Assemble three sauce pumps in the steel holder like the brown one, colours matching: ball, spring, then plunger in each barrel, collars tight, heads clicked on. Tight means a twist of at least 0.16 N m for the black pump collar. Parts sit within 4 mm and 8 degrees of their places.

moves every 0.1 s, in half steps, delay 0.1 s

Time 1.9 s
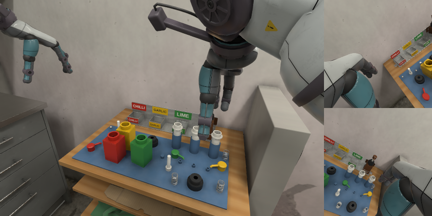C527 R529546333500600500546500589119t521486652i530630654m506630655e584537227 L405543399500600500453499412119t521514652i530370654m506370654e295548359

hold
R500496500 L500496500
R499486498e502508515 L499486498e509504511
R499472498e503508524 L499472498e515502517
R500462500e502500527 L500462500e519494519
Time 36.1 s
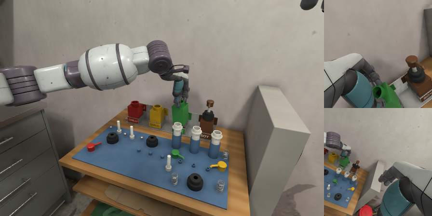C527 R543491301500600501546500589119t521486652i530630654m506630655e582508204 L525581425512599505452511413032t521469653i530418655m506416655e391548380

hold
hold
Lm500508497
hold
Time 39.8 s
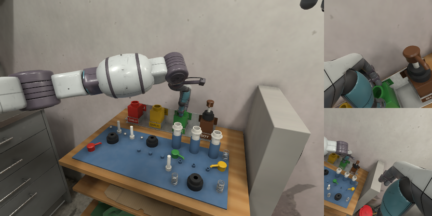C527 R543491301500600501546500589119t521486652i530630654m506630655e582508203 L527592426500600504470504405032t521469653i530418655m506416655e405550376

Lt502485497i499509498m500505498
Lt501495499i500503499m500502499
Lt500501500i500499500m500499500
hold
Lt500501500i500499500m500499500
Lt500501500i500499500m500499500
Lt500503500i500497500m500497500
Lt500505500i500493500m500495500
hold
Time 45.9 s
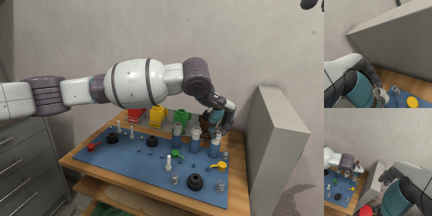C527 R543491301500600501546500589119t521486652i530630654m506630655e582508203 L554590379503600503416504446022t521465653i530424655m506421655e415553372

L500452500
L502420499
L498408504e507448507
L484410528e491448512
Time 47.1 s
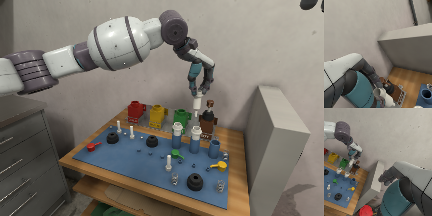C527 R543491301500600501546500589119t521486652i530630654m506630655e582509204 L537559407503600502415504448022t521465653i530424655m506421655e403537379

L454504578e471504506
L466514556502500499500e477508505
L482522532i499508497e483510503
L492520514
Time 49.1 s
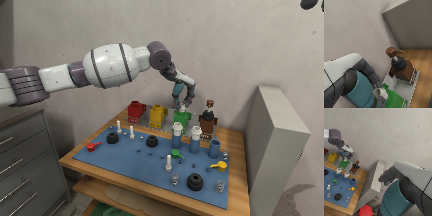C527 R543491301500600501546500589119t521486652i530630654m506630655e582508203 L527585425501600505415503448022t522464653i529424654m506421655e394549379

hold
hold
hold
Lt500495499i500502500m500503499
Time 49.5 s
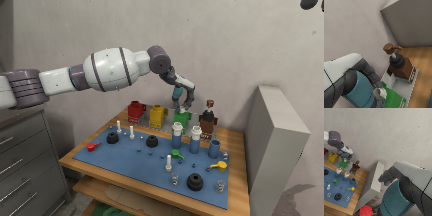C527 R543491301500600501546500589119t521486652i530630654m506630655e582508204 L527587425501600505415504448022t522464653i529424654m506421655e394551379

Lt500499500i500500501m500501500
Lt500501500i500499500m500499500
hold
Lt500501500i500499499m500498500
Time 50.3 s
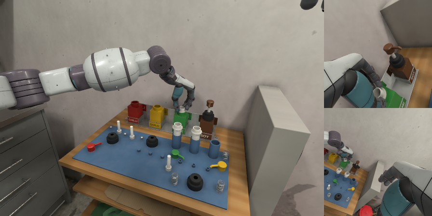C527 R543491301500600501546500589119t521486652i530630654m506630655e582508204 L527587425501600505415504448030t522469654i530420654m506416655e394551379

hold
Lm500500499
Li500499500
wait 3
L501476495t499502499i500497500m500497500
L503454486
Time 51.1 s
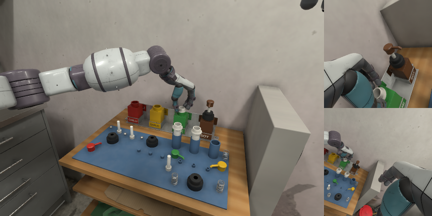C527 R543491301500600501546500589119t521486652i530630654m506630655e582508204 L527587425501600505415504448036t522470654i530414654m506414654e394551379

L511448453499502498500t500502500
L520464418t500501500e504486502
L527478399497504499500e507494500
L528488396497504499500e511500498
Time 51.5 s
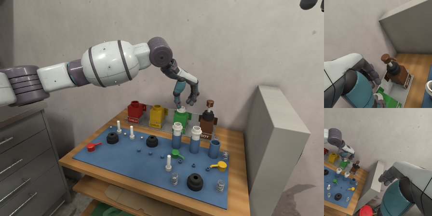C527 R543491301500600501546500589119t521486652i530630654m506630655e582508204 L529579416502600505414504449041t521473653i530412654m506411654e394548380

L527502394
L526508400497502499500
L522522416496502498500
L516532441497502499500
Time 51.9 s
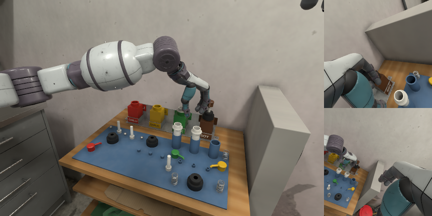C527 R543491301500600501546500589119t521486652i530630654m506630655e582508204 L535578394503600504413504450041t521472653i530412654m506411654e397549379

L507524470
L503508489
hold
L500500500
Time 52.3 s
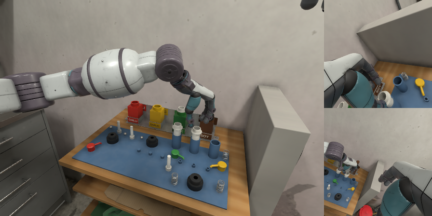C527 R543491301500600501546500589119t521486652i530630654m506630655e582508204 L536582386503600503413504451041t521472653i530412654m506411654e398553378

L500502500
L500518500
L500536500
L498540501e492516498
L499530503
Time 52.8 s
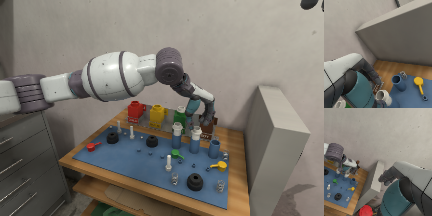C527 R543491301500600501546500589119t521486652i530630654m506630655e582509204 L536586385503600502413504451041t521472653i530412654m506411654e398555377

L501514502
hold
L499500498
hold
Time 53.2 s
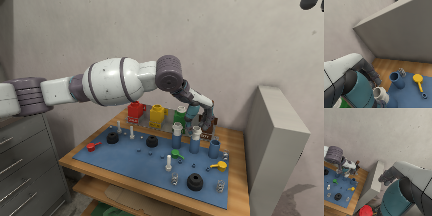C527 R543491301500600501546500589119t521486652i530630654m506630655e582509204 L536590386503600502413504451041t521472653i530412654m506411654e397556377

Lt500499500i500501500m500501500
Lt500495500i500504500m500504500
hold
Li500504500m500504500
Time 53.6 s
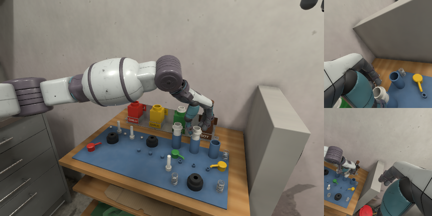C527 R543491301500600501546500589119t521486652i530630654m506630655e582509204 L536590386503600502413504451036t521470653i530414654m506414654e397556377

Lt500497500i500504500m500504500
Lt500497500i500504500m500504500
Lt500497500i500504500m500504500
Lt500496500i500505500m500504500
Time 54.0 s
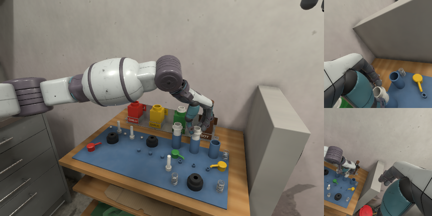C527 R543491301500600501546500589119t521486652i530630654m506630655e582509204 L536590386503600502413504451028t522466653i530419654m506418654e397556377

Lt500501500m500499500
Li500505500m500499500
Lt500496499i500502499m500501499
Lt500491498i500503498m500504499
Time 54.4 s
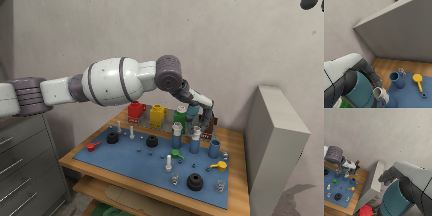C527 R543491301500600501546500589119t521486652i530630654m506630655e582509204 L536590386503600502413504451026t521467653i530423655m506418654e397556377

Lt500492499i500502499
Li500503499
Lt501493499i500504499m500504499
Lt501492498i500506499
hold
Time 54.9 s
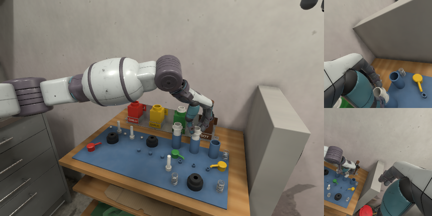C527 R543491301500600501546500589119t521486652i530630654m506630655e582509204 L536590386503600502413504451023t521464653i530422654m506420654e397556377

L501498502t501490497i500506498m501505498
L501478502t501490498i500507498m501506498
L500454500
L500426500t501489498m500506498
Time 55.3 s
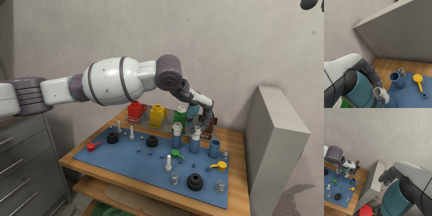C527 R543491301500600501546500589119t521486652i530630654m506630655e582509204 L536588386503600502413504451022t522464653i530423654m506420655e397556377

L498410504e505452509
L482412525500498500500t501488497i499507498e493450511
L462428549500496500500e473458514
L448448569499494498500t501487497e459472513
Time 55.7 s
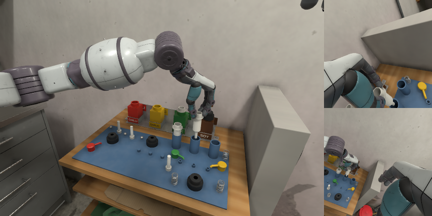C527 R543491301500600501546500589119t521486652i530630654m506630655e582508204 L535571388504600503413504451022t522464653i530423654m506420655e398547379

L440460579499494498500m501506498e453478512
L438468582500492500500e452482510
L440474581500492500500e454486509
L440480581500492500500e456488508
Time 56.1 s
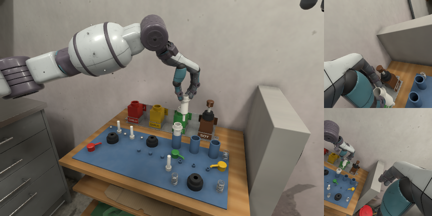C527 R543491301500600501546500589119t521486652i530630654m506630655e582508203 L523562403504600503416505447022t522463653i530423654m506420655e388542381

L440482581500492500500
L438486582500492500500i500509497m500507497
L438492582500492500500
L442500578500492500500
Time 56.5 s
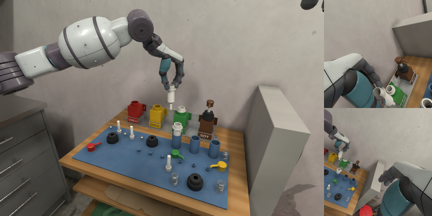C527 R543491301500600501546500589119t521486652i530630654m506630655e582508203 L511558421504600503419505442022t522464653i530423654m506420655e379540383

L447506570501492502500e468496501
L462516549e477500500
L477522528e483506499
L491518512
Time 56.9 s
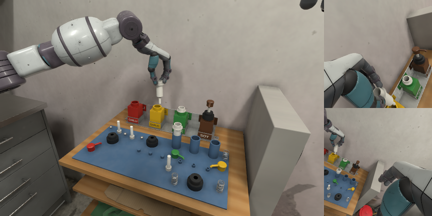C527 R543491301500600501546500589119t521486652i530630654m506630655e582508203 L500559435503600503422504438022t522464653i530423654m505420655e373540383

hold
hold
hold
hold
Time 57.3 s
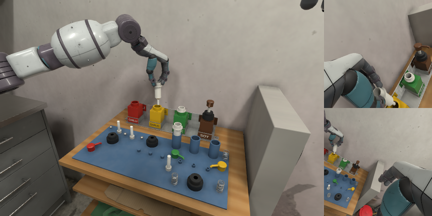C527 R543491301500600501546500589119t521486652i530630654m506630655e582508203 L499562437503600503422504438022t522464653i530423654m505420655e372541383

hold
L501502497504500502500
L501506497507500507500
L501520497
L501532497
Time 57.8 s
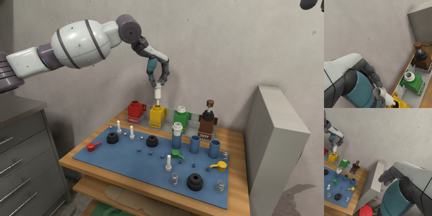C527 R543491301500600501546500589119t521486652i530630654m506630655e582508203 L499562436501600505422504438022t522464653i530423654m505420655e372540383

L500548500
L498552501
L500558500
L500556500e491522496
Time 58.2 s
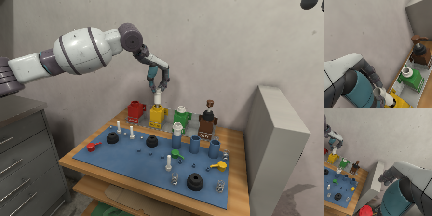C527 R543491301500600501546500589119t521486652i530630654m506630655e582508203 L499571436500600506422504438022t522464653i530423654m505420655e372545382

L502556499
L499554498
L500548500t501487496i499508498m501507497
L498538501
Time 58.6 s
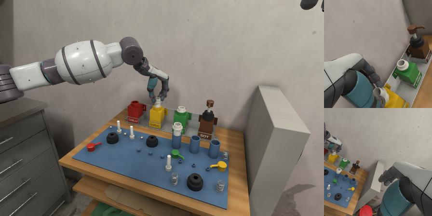C527 R543491301500600501546500589119t521486652i530630654m506630655e582508203 L499583436500600506421504438022t522464653i530423654m505420655e370550381

L500522500
hold
hold
hold
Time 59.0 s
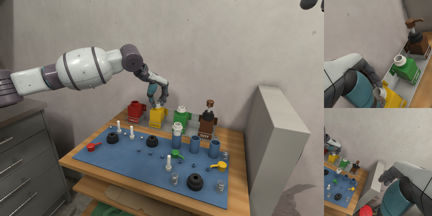C527 R543491301500600501546500589119t521486652i530630654m506630655e582508203 L499588436500600506422504438022t522464653i530424654m506420654e370553381

Lt500490498i500505498m500506498
Lt500497499i500502499m500502499
Lt500501500i500499500m500499500
hold
Lt500501500i500499500m500498500
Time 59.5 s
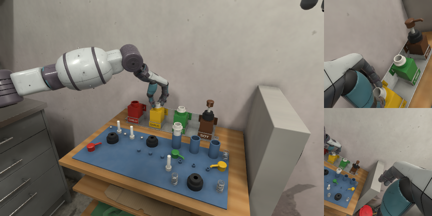C527 R543491301500600501546500589119t521486652i530630654m506630655e582508203 L499588436500600506422504438024t521465653i530422654m506420654e370553381

Lt500501500i500499500
Lt500503500i500497500m500497500
Lt500506500i500492500m500496500
Lt500506500i500492500
Li500495500
Lt501500500i500499500
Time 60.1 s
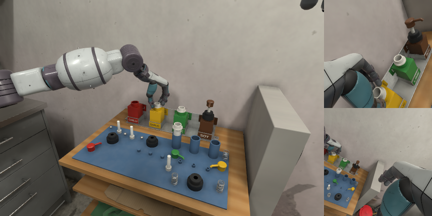C527 R543491301500600501546500589119t521486652i530630654m506630655e582508203 L499588436500600506422504438035t521470653i530415654m506415654e370553381

Lt500498500
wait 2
L501478497t500503500i500497500m500497500
L504456491t500503500
L518448464m500497500e508474505
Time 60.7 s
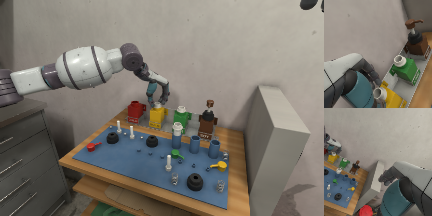C527 R543491301500600501546500589119t521486652i530630654m506630655e582508203 L499585436500600506422504438038t521471653i530413654m506413654e370552381

L531460432499498498500e512482504
L543474413499496498500
L544488407497496499500
L546492406497498499500
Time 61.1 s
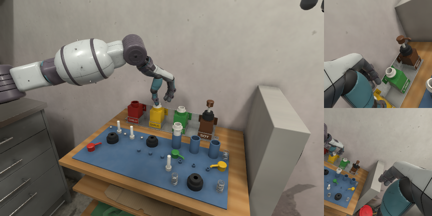C527 R543491301500600501546500589119t521486652i530630654m506630655e582509204 L506578421501600506423504437041t521473653i530411654m506411655e372549382

L544498407496498498500
L544506407496496498500e535508495
L541514414e535508495
L535522427499498498500e529514494
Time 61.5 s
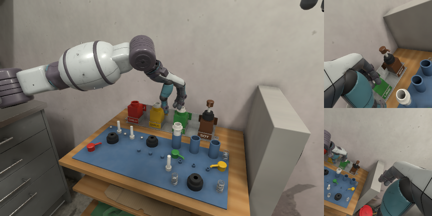C527 R543491301500600501546500589119t521486652i530630654m506630655e582508204 L515578402503600504424504435041t521473653i530411654m506411655e379551381

L524530448
L512518474
L505506492
hold
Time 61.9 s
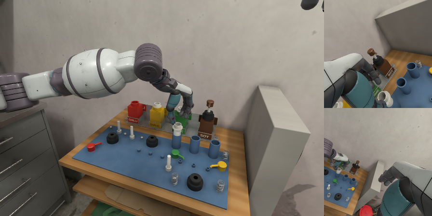C527 R543491301500600501546500589119t521486652i530630654m506630655e582508203 L519582392503600504425505434041t521473653i530411654m506411655e384554380

hold
L500518500
L499536503
L499540503
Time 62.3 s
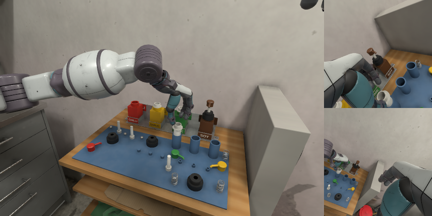C527 R543491301500600501546500589119t521486652i530630654m506630655e582508203 L519584392503600503425505434041t521473653i530411654m506411655e384555380

L499528503
L500516500
hold
hold
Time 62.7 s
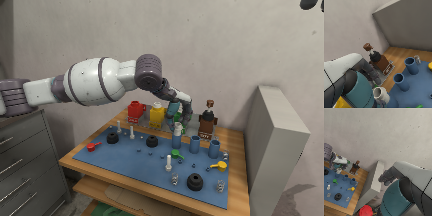C527 R543491301500600501546500589119t521486652i530630654m506630655e582508203 L519590393503600503425505434041t521473653i530411654m506411655e383558379

hold
Lt500498500i500501500m500502500
Lt500495500i500504500m500505500
Lm500505500
Lt500496500i500504500m500505500
Lt500497500i500504500m500505500
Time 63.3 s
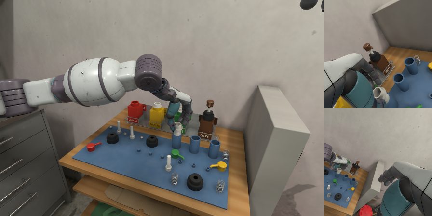C527 R543491301500600501546500589119t521486652i530630654m506630655e582508203 L519590393503600503425505434034t521469653i530414654m506415655e383558379

Lt500497500i500504500m500505500
Lt500497500i500505500m500505500
Lt500496500i500505500m500505500
Lt500501500i500505500m500500499
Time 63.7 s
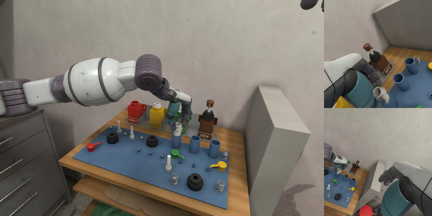C527 R543491301500600501546500589119t521486652i530630654m506630655e582508203 L519590393503600503425505434026t522466653i530419654m506420655e383558379

Li500505500m500500499
Lt500498500i500501500m500502499
Lt500492499i500503499m500504500
Lt501488498i500505498m500505499
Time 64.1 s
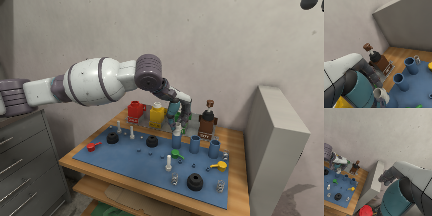C527 R543491301500600501546500589119t521486652i530630654m506630655e582508203 L519590393503600503425505434025t521467653i530423655m506421654e383558379

hold
Lt501489497i500506498m501507498
Lt501489497
hold
Lt501488497i499506498m500507497
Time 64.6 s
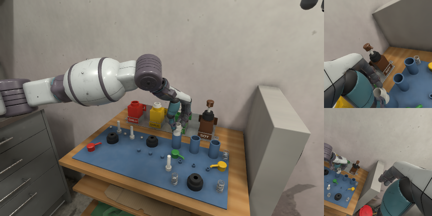C527 R543491301500600501546500589119t521486652i530630654m506630655e582508203 L519590393503600503425505434022t522465653i530424654m506422655e383558379

hold
L500496500m500508497
L500476500i500507498
L500448500t501487497e505470509
